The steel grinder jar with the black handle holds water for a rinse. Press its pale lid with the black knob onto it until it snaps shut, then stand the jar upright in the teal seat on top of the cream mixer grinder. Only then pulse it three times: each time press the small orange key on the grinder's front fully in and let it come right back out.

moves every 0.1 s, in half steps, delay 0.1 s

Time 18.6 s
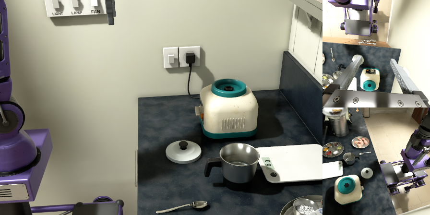C529 R458580541500600500495500600080e394534483

hold
R511514491
R529534479
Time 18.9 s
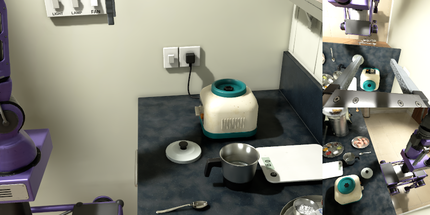C529 R458581540500600500495500600080e394534483

R544554465
R553568458500500500474
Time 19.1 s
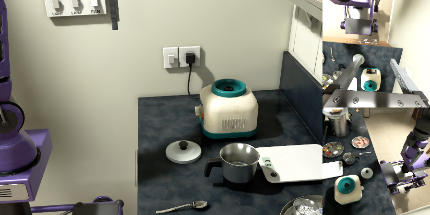C529 R463586536500600500495500600080e395534483

R560576452
R562576453
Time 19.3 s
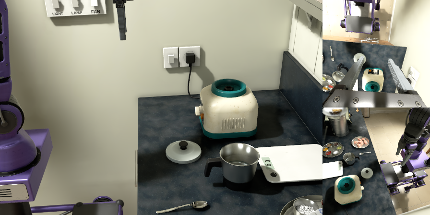C529 R470595531500600500495500600054e397535483

R560574452
R560574452
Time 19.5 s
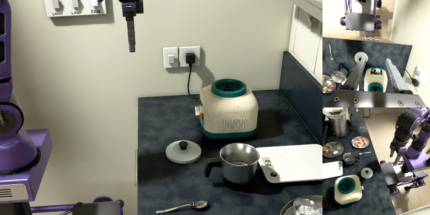C529 R476603526499600500495500600054e400535483

R560576454
R560576454
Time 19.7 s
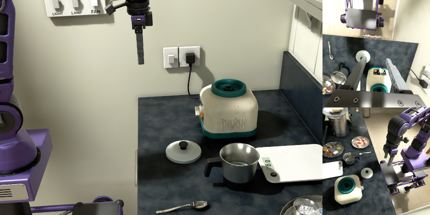C529 R483611521500600500495500600054e404536484

R560574452
R560576452
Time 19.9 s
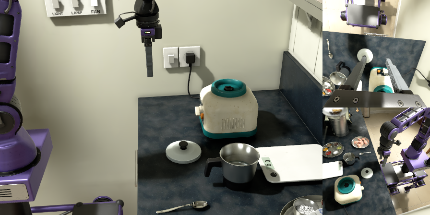C529 R489619516499600500495500600054e410538485

R560576454
R557578456
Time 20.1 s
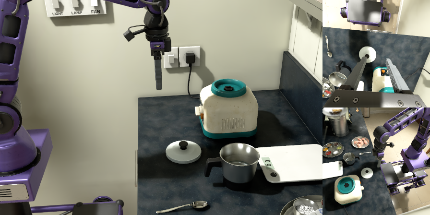C529 R496628511499600500495500600054e416540485

R553582460
R546588463500498500500
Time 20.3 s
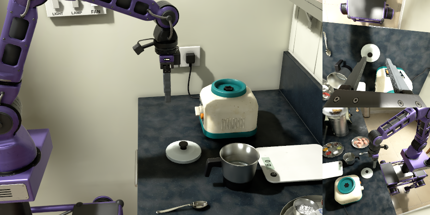C529 R502637507500600500495500600054e422543486

R540590468
R533592476
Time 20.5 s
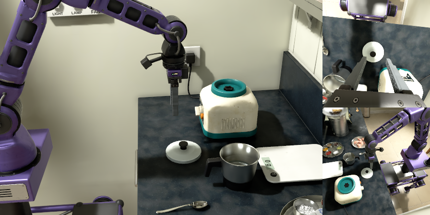C529 R506646503499600500495500600054e429546486

R520580484
R509558493
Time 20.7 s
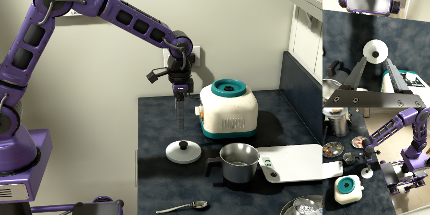C529 R509656501499600500495500600054e434549486

R502530498
R500512500
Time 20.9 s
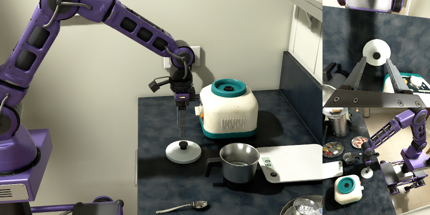C529 R509660501499600500495500600054e436550487

hold
hold
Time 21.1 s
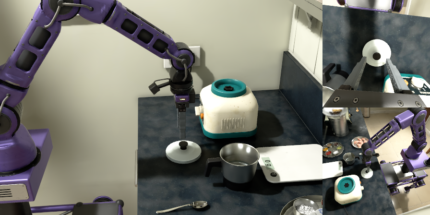C529 R509660501499600500495500600054e436551487

R500502500
R500520500
R502540500
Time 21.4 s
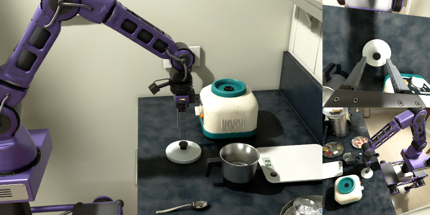C529 R509660501500600500495500600054e437551487

R504552500
R504554500
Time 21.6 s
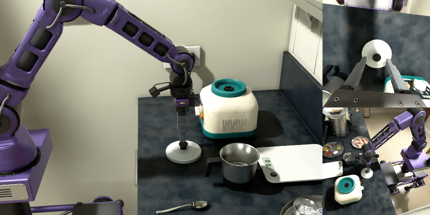C529 R509666501499600500495500600054e439553487

R504544500500500498500
R502532500
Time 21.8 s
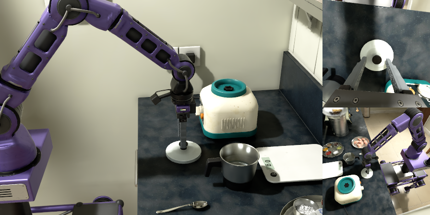C529 R510671501499600500495500600054e442555488

R500516500
R500506500
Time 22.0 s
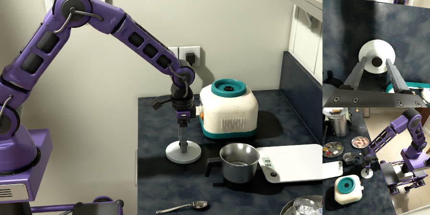C529 R510674501500600500495500600054e443556488

R500500500
R500500500500500500460
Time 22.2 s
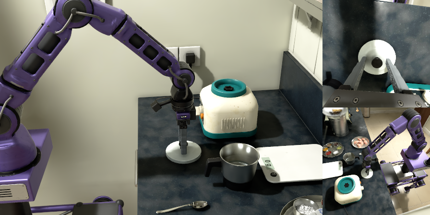C529 R510675501500600500495500600054e443556488

R500500500500500500460
R500500500500500500460
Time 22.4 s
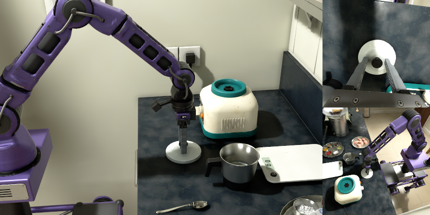C529 R510675501500600500495500600033e443556488

R500500500500500500467
hold
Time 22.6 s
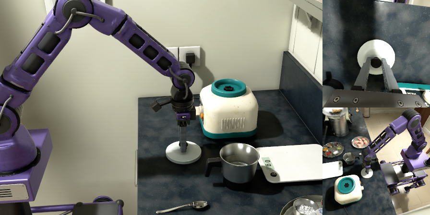C529 R510675501500600500495500600028e443556488

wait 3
R508476497
R517448492
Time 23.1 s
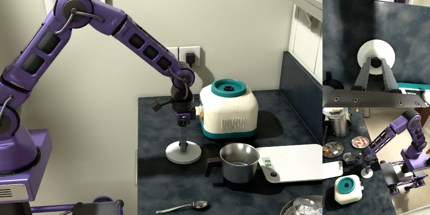C529 R510674501500600500495500600028e442556488

R524428485
R530420483
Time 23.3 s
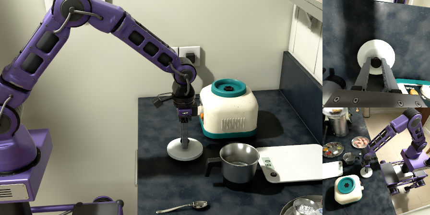C529 R512667500500600500495500600028e440554487

R539418478
R545424473
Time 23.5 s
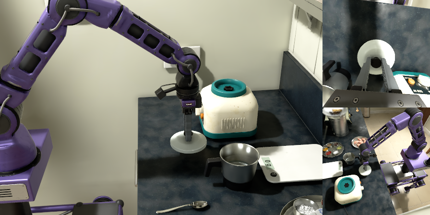C529 R516658498500600500495500600028e439553485

R556438466
R562454465
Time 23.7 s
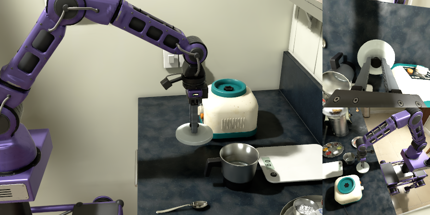C529 R521650495500600500495500600028e441554484

R558474468
R543490477
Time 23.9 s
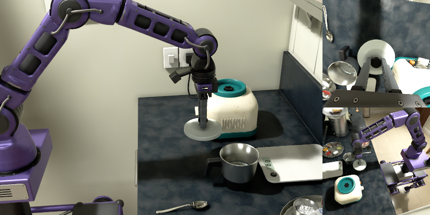C529 R528646491500600500495500600028e445558483

R524498487
hold
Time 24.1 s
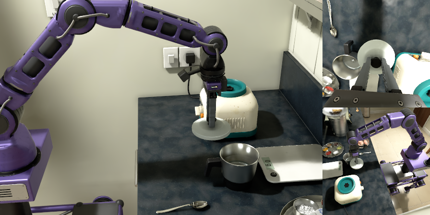C529 R532645489500600500495500600028e447560482

hold
hold
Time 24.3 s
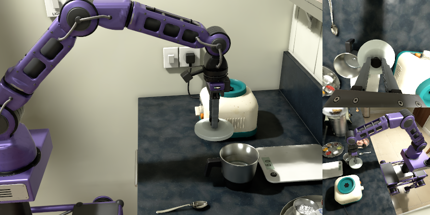C529 R532645488500600500495500600028e447559482

R512502481496500500500
R527504459494500499500
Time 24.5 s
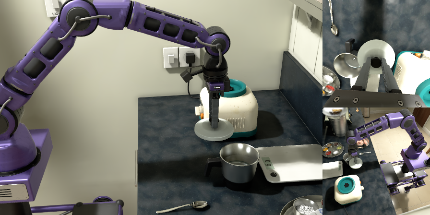C529 R532645488500600500494500600028e448560482

R537508440494500499500
R542508432494500499500
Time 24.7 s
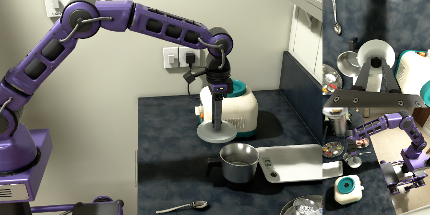C529 R536646483500600498494502600028e451563480

R542508434494500499500
R537508442494500499500
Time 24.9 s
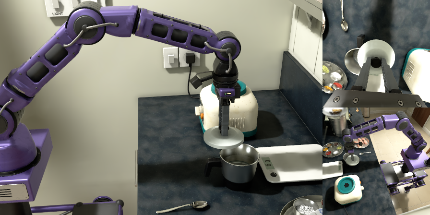C529 R541647475500600495495505600028e455568478

R531508455492500499500
R526510467492500499500
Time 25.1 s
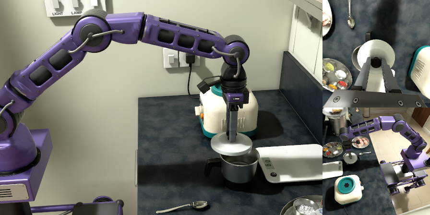C529 R544647469501600493494507600028e458571476

R517510476
R506506479
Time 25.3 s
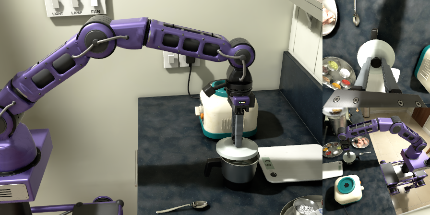C529 R547649466501600491494509599028e460574476

R502506486502500500500
R498508496506500501500
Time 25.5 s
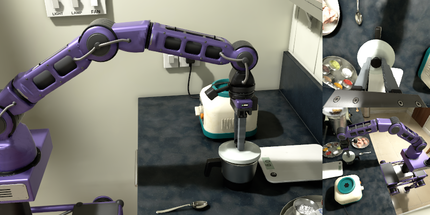C529 R547649464501600491494509599028e460574475

R498512498512500501500
R498512498514500500500
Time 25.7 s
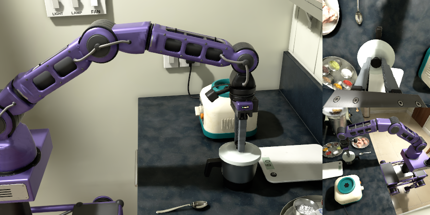C529 R547650464500600494494506600028e460575473

R500510498510500501500
hold
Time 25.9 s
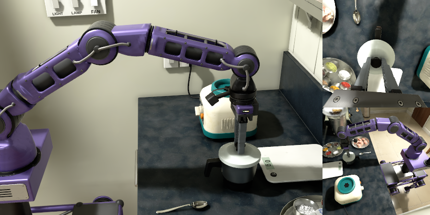C529 R547651463501600500494500600028e460575471

hold
hold
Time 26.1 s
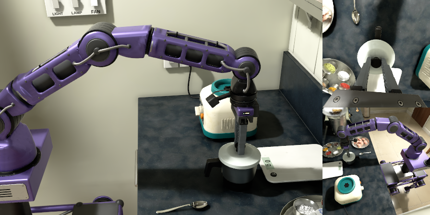C529 R547651463500600500494500600028e460575471

R500512500
R500520500
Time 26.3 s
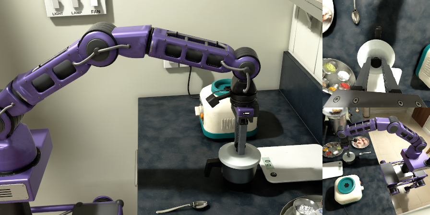C529 R547652463500600500494500600028e460575471

R500528500
R500534500
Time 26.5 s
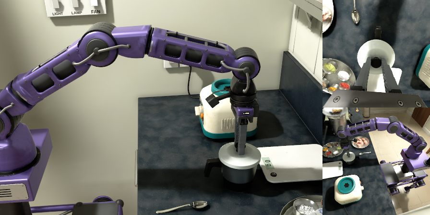C529 R547652463501600500494500600028e461576471

hold
R500530500
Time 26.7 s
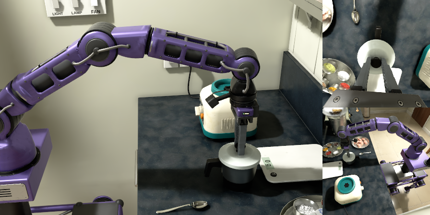C529 R547652464501600500494500600028e461575471

R500518500
R500504500
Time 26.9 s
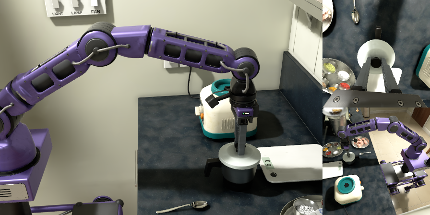C529 R547652464501600500494500600028e460575471

R500494500
R500486500
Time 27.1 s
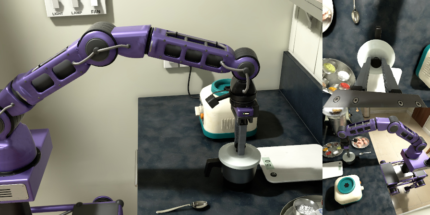C529 R547652464501600500494500600028e460575471

R500484500
hold
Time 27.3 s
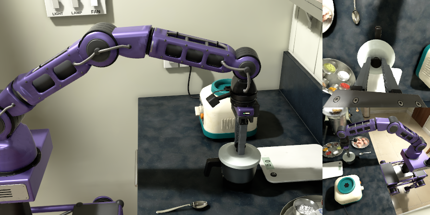C529 R547651463500600500494500600028e460575471

hold
hold
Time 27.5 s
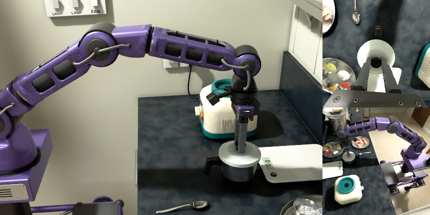C529 R547650463500600500494500600028e460575471

R498502500
R498508500
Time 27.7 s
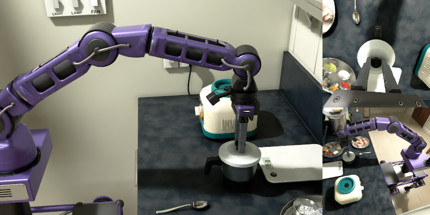C529 R547650463500600500494500600028e460575471

R500508500
R500504500500500500527
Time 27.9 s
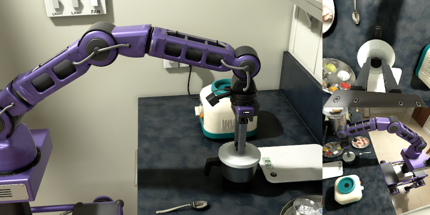C529 R547651463500600500494500600028e460575471

hold
hold
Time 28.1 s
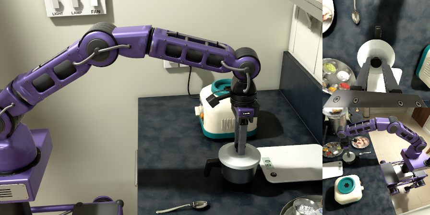C529 R547651463500600500494500600043e460575471

hold
R498498500
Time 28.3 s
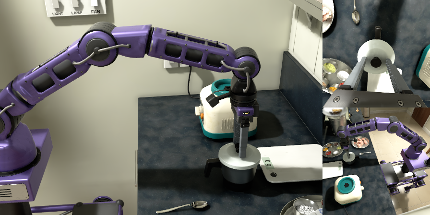C529 R547651463500600500494500600055e460575471

R494474499501500494500
R486454498502498486500
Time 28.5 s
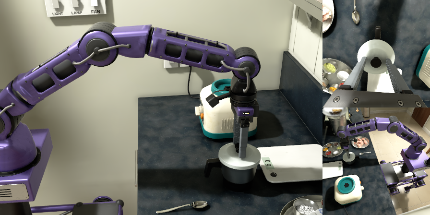C529 R547651463501600500494500600055e459573471

R458464495502498482500
R432490492500498480500
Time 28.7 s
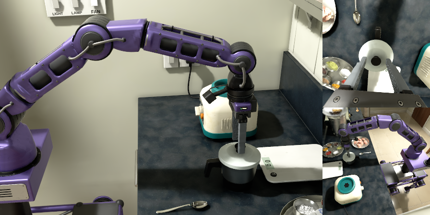C529 R545645463507600501493500600055e452564471

R418514493500498480500
R416534492502498482500
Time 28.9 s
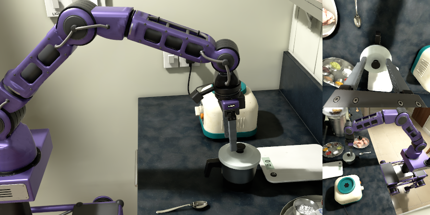C529 R537645462515599501493500600055e442554470

R428544492502498486500
R446538494501498488500
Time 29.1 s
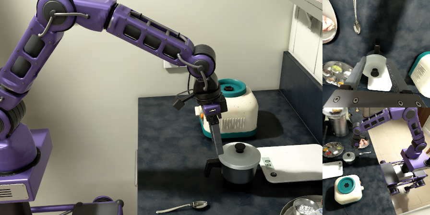C529 R528650461521598502492500600055e435549470

R470524499501500492500
R488510499
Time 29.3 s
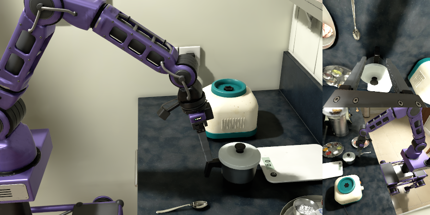C529 R523653461526597502492500600055e432547469

hold
hold
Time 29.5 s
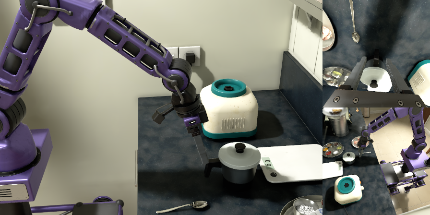C529 R523654461527596502492500600055e431547469

R506526501
R514554502
